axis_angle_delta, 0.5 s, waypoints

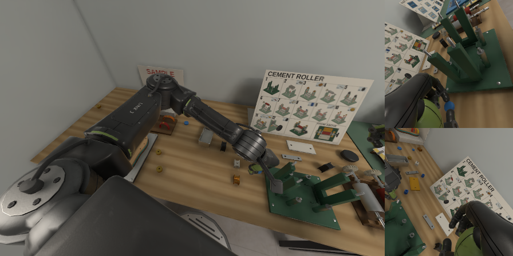R 459 -301 252, 0 -1 -100, 76 65 -1, 10, tips 17 29 106, 17 65 108, 7 44 74, -10 40 66, -21 39 60. L 381 -87 63, 0 0 -100, -70 72 0, 7, tips 18 -31 107, 18 -61 108, 7 -45 63, -10 -42 57, -22 -41 52. Base. Head 29 49. Camera 91 35 534, 58 32 -75, 48 -88 0

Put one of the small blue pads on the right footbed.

right position: 0.0 0.0 0.0; gripper: 1.1; thumb: 0.0 0.0 0.0; index: 0.0 0.0 0.0; middle: 0.0 0.0 0.0; ring: 0.0 0.0 0.0; little: 0.0 0.0 0.0
left position: 0.0 0.0 0.0; gripper: 0.0; thumb: 0.0 -0.4 -0.2; index: 0.1 0.5 -0.3; middle: 0.0 0.0 0.0; ring: 0.0 -0.2 -0.1; little: 0.0 0.0 0.0
base: 0.2 0.7 2.9
head: -0.1 0.0
